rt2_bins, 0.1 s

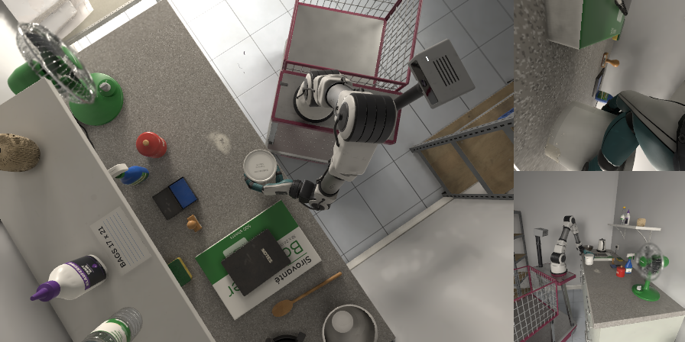R 592 -261 83, -67 -66 -34, 70 -71 0, 94, tips 18 -10 123, 21 98 126, 4 99 125, -12 100 122. Camera 675 -255 1131, -7 -2 -100, -20 98 0

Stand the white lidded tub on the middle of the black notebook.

0 130 129 136 128 128 128 45 127 128 128 128 128 128 128 128 128 128 128 128
